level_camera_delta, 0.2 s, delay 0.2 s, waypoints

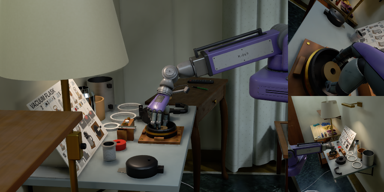R 43 654 1751, -4 100 -3, -51 -4 -86, 44, tips 15 15 122, 24 75 123, 6 74 123, -8 28 65, -17 30 56. Base. Camera 694, -1 28 96, 100 4 0

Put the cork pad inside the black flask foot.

R500500500500500500501t500499500i500501500m500501500r499500500l500500502 B500500500
